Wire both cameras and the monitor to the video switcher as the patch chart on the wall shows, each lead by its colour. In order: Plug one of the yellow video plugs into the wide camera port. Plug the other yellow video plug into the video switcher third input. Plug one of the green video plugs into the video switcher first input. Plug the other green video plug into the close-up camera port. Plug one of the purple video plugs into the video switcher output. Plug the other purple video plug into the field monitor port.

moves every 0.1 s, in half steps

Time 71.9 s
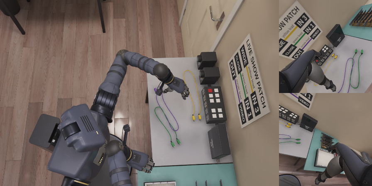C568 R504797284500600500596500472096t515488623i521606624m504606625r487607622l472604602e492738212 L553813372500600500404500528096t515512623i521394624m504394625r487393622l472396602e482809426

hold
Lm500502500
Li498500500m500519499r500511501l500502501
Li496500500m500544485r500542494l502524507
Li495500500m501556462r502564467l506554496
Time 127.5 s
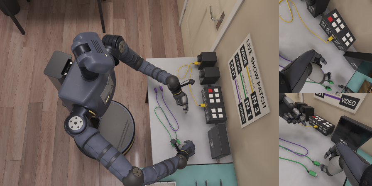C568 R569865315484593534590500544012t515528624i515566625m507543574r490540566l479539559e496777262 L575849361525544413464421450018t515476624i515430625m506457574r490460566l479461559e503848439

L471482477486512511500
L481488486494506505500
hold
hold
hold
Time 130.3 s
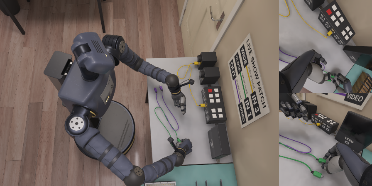C568 R567872320485593535589497546001t515535624i517557625m507544573r490540565l479540558e496782263 L571847359520540411465418455018t515476624i515430625m506457574r490460566l479461559e503848438

R513428548525466464500t502516494m500500497r500500497
R517442557531460457500m500500497r500500497l501501498
R522456561536460456500t502515495i502485494m500500497l501501498 L500498500
R524464561535466464500m500500497r500500497l501501498
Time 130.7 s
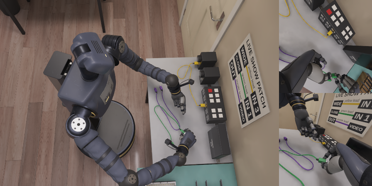C568 R572858332501585552567461563000t515536623i517557625m507544569r490540561l479540555e491797262 L571847359520541411465418455018t515476624i515430625m506457574r490460566l479461559e503848438

R521466562531472474500 L499500502
R515472550520482483500m500500497r500501497l500500498
R509480532
R504488514502498499500t503515495m500500497r500501497l500500498
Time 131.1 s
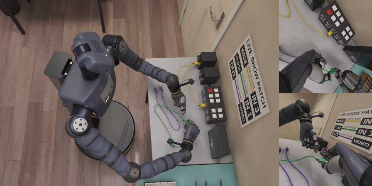C568 R576851343503576564551443565000t515536624i518557625m507544566r490541558l479541553e494805270 L571847359520540411465418455018t515476624i515430625m506457574r490460566l479461559e503848438

hold
hold
Rm500501498r500501499l500501499
L501500498501500498500
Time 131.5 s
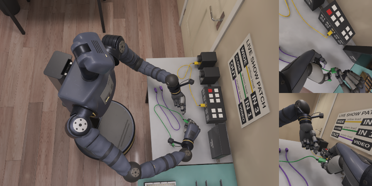C568 R576851344503576565550443565000t515536624i518557625m507544564r490541557l479541551e495805270 L571847359520540411465418455018t515476624i515430625m506457574r490460566l479461559e503848438

L500508487496496493500
Ri501485494r499501499 L500516473491492489500
L504520459491490489500
L509520455493492490500
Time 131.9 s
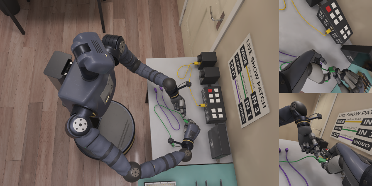C568 R576851344503576565550443565000t515536624i517557625m507545563r490542556l478542551e495805270 L572850353526535410461418457018t515476624i515430625m506457574r490460566l479461559e498850435

L508514465496496493500
L506508479499498498500
L503502490
L501500496
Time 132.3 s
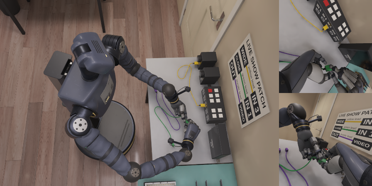C568 R576851343503576565551443565000t515536624i516557625m507545563r490543556l478542551e495805270 L573852348529532410460419458018t515476624i515430625m506457574r490460566l479461559e497851431

hold
Lr499500500
Lm501500500
hold
Lr500500501
Lt500496500i500505500
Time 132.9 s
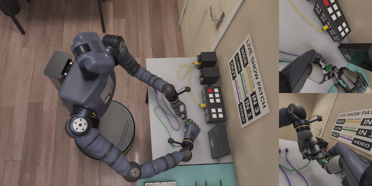C568 R576851343503576565550443565000t515536624i516557625m507545563r490543556l478542551e495805270 L573852348529532410460419458018t515476624i515430625m507457574r490460566l479461560e497851430

L501500498503500503500m499500500
L501500498505500504500t500496500i500505500
L501498498503500503500t500496500i500505500r500500499
L500500500i500505500
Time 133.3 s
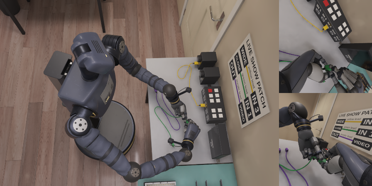C568 R576851343503576565550443565000t515536624i516557625m507545563r490543556l478542551e495805270 L574852347528535411461419456010t515471624i515436626m506457574r490460566l479461560e499851429

L500500500t500497500i500505500
Lt500497500i500501499
Lt500495499i501507498
Rt504515495r500501500 Lt501486496i503516495m500500497r500500497l500499498
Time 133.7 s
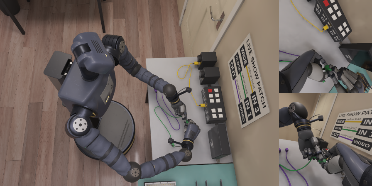C568 R576851343503576565550443565000t515536624i516557625m507545563r490543556l478542551e495805270 L574852347528535411462419456007t515469624i515438625m506457574r490460566l479461559e499851429

Lt502479492i504523491l501500497
Lt502478492i504524491m500500497r500500497l501500497
Lm500500497r500500497l501499497
Rt502510497i501490497 Lt503473489i506528487m500500497r500500497l501500497
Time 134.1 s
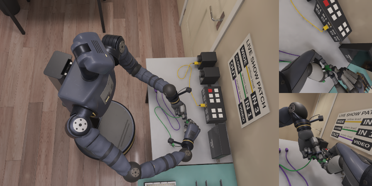C568 R576851343503576565550443565000t516535624i516557625m507545563r490543556l478542551e495805270 L574852347528535411462419456006t515468624i515439625m506456570r490460562l479460556e499851429

Rt500502499i500498499 Lt504467485i507533483m500500497l500500498
R500500500t500499500i500501500 Li507534483m500500497r500500497l500500498
Rt500498500i500502500 Lt504467485m500500497l500500498
Rt500497500i500503500 Lt504466485m500500497r500499497l500499498
Rt500495500i499506500m500500501r500499501l500500501
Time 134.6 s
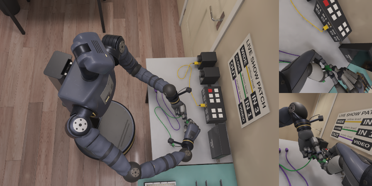C568 R576851343503576565550443565005t515533624i516559625m507545563r490543556l478542551e495805270 L574852347528535411461419456005t515468624i516440625m506456566r490460559l479460553e499851429

Rt500494500i499507500m500499505r500498503l500498504 Lt504465484i507535482m500500497r500499498l500499499
Rm500499504r500497505l500499503
Rm500499508r500498506l501498505
Rl501500503 Lm500499499r500499499l500499499
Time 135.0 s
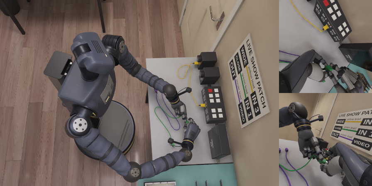C568 R576851343503576565550443565013t515527624i515566625m507543568r490540561l478540555e495805270 L574852347528535411461419456006t515469624i516440626m506456563r490459557l478459552e499851429

Rl500500503
Rm500500502r500500502l500500502
R499494496m499500502r500500502 Lr499499499
R498474479r500500502
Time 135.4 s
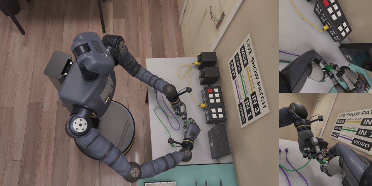C568 R576851343503576565551443565013t515527624i515567625m507543572r490540564l478540558e495804270 L574852347528535411461419456006t515469624i516440626m506455563r490458557l478458551e499851429

R499454462m500501502r500500502l501500501 L502502507
R498438456 L509510532505496497500e500498527
R495436459 L518518561512490493500
R498452472l500499501 L519522591527478487500
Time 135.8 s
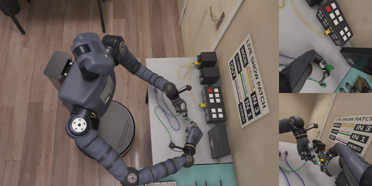C568 R575838334503576565551443565014t515527624i515567625m507544574r490540566l479540559e492797263 L576854354533538413461422451006t515469624i516440626m506455563r490457556l478458551e498851434

R500472485 L517524605540468483500
R500486494 L515524600551464482500e493498523
L514522589554460485500e506496508
L518520580556458487500e515496492
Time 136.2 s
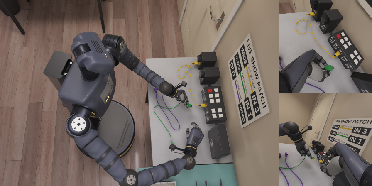C568 R575834332503576565550443565014t515527624i515567625m507544574r490540566l478539560e491795261 L581860378558558443470450419006t515468624i516440626m506455563r490457556l478458551e496850440

L524522574557458492500e525494478
L538528571557458496500e526498453
L550532563552462499500e523500436
L562536543539472503500
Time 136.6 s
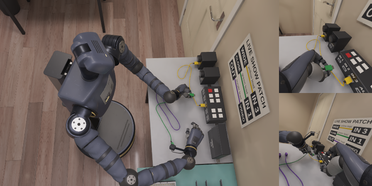C568 R575835332503576565551443565014t515527624i515567625m507544574r490540566l478539560e491795261 L589867395571570490496489401006t515468624i516440626m506455563r490457556l478458551e501850431

L566534525522482502500
L550524513510492501500
L530514505
L513506500
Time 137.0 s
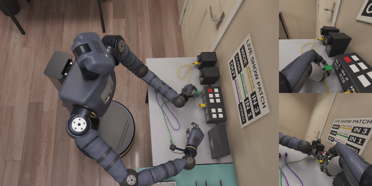C568 R576835332503576565551443565014t515527624i515567625m507544574r490540566l478539560e491795261 L601873399571571503504500400006t515468624i516440626m506455563r490457556l478458551e508847425

hold
hold
L500500500
L502500501501500498500
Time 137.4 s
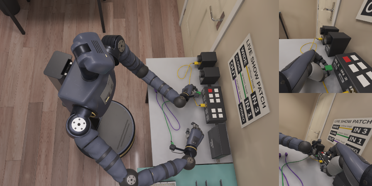C568 R575835332503576565551443565014t515527624i515567625m507544574r490540566l478539560e491795261 L601873399571571503504500400006t515468624i516440626m506455563r490457556l478458551e509847425

L506500502502498494500
L506500502500498492500
L504500501
L502500501501498498500
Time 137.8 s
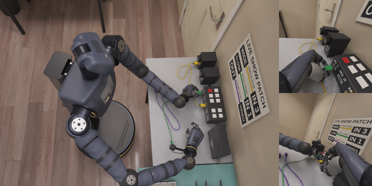C568 R575835332503576565551443565014t515527624i515567625m507544574r490540566l478539560e491795261 L602873400574568504505500400006t515468624i516440626m506455563r490457556l478458551e509847425

hold
hold
hold
L502500501
L503500503501502498500
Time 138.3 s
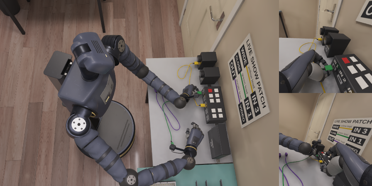C568 R575835332503576565551443565014t515527624i515567625m507544574r490540566l478539560e491795261 L603873400574567505506500400006t515468624i516440626m506455563r490457556l478458551e509846424

L506500502
L506500500498500499500
L509498498494498500500
L513498500492496500500
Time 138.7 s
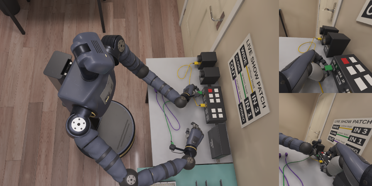C568 R575834332503576565550443565014t515527624i515567625m507544574r490540566l478539560e491795261 L604873400574567503507498400006t514468624i516440626m506455563r490457556l478458551e509846424

L511500499
L509500498
hold
hold
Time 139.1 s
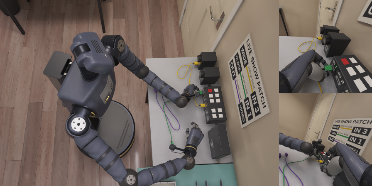C568 R575834332503576565550443565014t515527624i515567625m507544574r490540566l478539560e491795261 L604873400574567503508497400006t513468624i516440626m506455563r490457556l478458551e510846423

L515500498494496498500
L520500495488494497500
L523500494488496497500
L520504495490496499500
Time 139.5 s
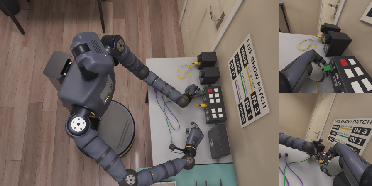C568 R575834332503576565550443565014t515527624i515567625m507544574r490540566l478539560e491795261 L606873400575567502512490401005t511468624i516440626m506455563r490457556l478458551e510845422

L517502492
L514498489496500499500
L512496489
L514494489496502499500
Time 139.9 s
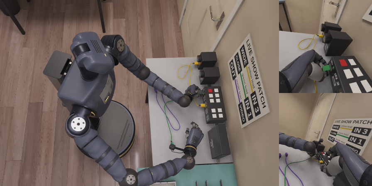C568 R575834333503576565550443565014t515527624i515567625m507544574r490540566l478539560e492795261 L607873399574567502514488402005t511467623i516439626m506455563r490457556l478458551e511845420

hold
L512496493497502497500
hold
L513498491
hold
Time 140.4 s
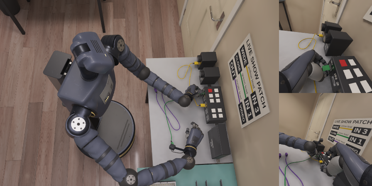C568 R575834332503576565550443565014t515527624i515567625m507544574r490540566l478539560e492795261 L607873399574567501514486402005t510467623i515439626m506455563r490457556l478458551e511845420

hold
L505498497515510500500
L498500501527516502500
L498500501519512499500
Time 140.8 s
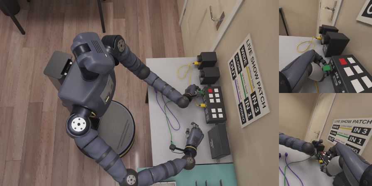C568 R575835332503576565551443565014t515527624i515567625m507544574r490540566l478539560e491795261 L606873400574567504507498400005t512467624i516439626m506455563r490457556l478458551e511845422

L498498501508506500500
hold
L499500502
hold
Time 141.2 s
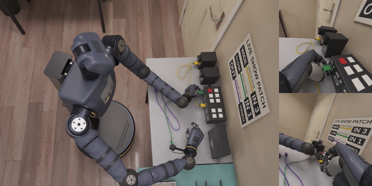C568 R575835332503576565551443565014t515527624i515567625m507544574r490540566l478539560e491795261 L606873400574567504506500400005t513467624i516439626m506455563r490457556l478458551e511845423

hold
R499500502
hold
hold
R499500498 Lt506465484i507537481
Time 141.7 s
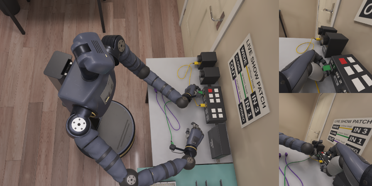C568 R575835332503576565551443565014t515527624i515567625m507544574r490540566l478539560e491795261 L606873400574567504506500400006t513468624i516440626m506455563r490457556l478458551e510845423

hold
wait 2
Lt506468486i506533483m500500501l500500501
Lt504482494i503518492m500500502r500500502l501502502
Lt503500499i500500498m500500506r500502507l500501504
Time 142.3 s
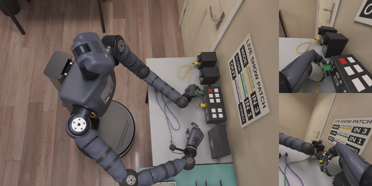C568 R575835332503576565551443565014t515527624i515567625m507544574r490540566l478539560e491795261 L606873400574567504506500400006t513468624i516439626m506455564r490458557l478459552e510845423

L499498502t503506500i499493499m500501506r501502509l501502505
Lt503507500i499492499m500501505
Li499492500m500500503r500500504l500500502
Lt500503500i499497500m500500502l500500502
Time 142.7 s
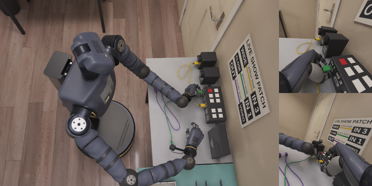C568 R575835332503576565550443565014t515527624i515567625m507544574r490540566l478539560e491795261 L606873400574567504506500400017t516475624i515431625m506456570r490459565l478460557e510845423

Lt499500500m500500502
Lm500500502l501501503
Li500501500m500500502l500500502
Lm500500502l500500501
hold
L494502498500502500500m500500502
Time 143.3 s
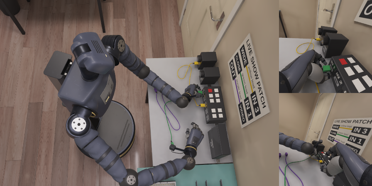C568 R575835332503576565551443565014t515527624i515567625m507544574r490540566l478539560e491795261 L606873400574567504506500400016t515475624i515431625m507456573r490459566l478461559e510845423

L484502499502504501500
L475502501504504499500e488508519
R499498502 L475500499504504499500
L482502499502504501500
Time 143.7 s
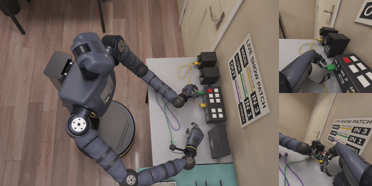C568 R575834332503576565551443565014t515527624i515567625m507544574r490540566l478539560e491795261 L601873400574567504503503400016t515475624i515431625m507456574r490459566l478461559e508847426

R500500500 L490502499
hold
hold
hold
L499502504499510498500t500493500i500507500
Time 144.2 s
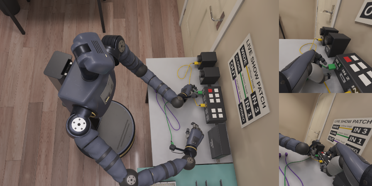C568 R575835332503576565551443565014t515527624i515567625m507544574r490540566l478539560e491795261 L600873400574567503502503400016t515475624i515431625m507456574r490459566l478461559e507848427

L498502508497518495500t500489500i501511500
L496502507497514495500t500497500i500505500
Lt501495499i501505499m500500499r500500499
L500500500500500500500t500499500i500502500m499500500r500501500
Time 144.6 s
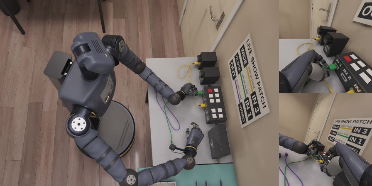C568 R575834332503576565550443565014t515527624i515567625m507544574r490540566l478539560e491795261 L600874401576565495493501400005t515468624i516439625m507456574r490459566l478461559e504848433

Li500503501
Lt500498501i500502501
Lt500498500i500503499
Lt501490497i502510496m501500498r500499498l501500498
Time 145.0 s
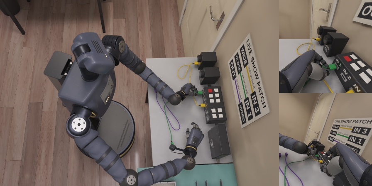C568 R575835332503576565551443565014t515527624i515567625m507544574r490540566l478539560e491795261 L600874401576565496493501400000t515465624i516443626m506456574r490460566l478461559e504848433

Lt500499500i500499500m501500500r500499500l501500500
Li500499500
Lt500495499i500505499m500500499r500500499
L502498499499498502500t501488496i502512496m500500497r500500497l500500498
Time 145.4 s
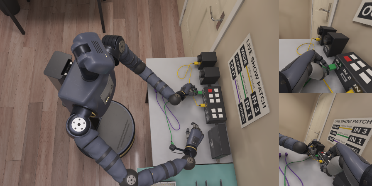C568 R575835332503576565551443565014t515527624i515567625m507544574r490540566l478539560e491795261 L600874401576565496493501400000t515463624i516444625m507456574r490459566l479461559e504848433

L512494493500490508500t501487495i502512495
L522492488499484512500t501490497i502510497m500500497r500500497l501500497
L522492488498490508500t502494499i501507498m500500497r500500497l501499498
L520496489m500500497l501499498
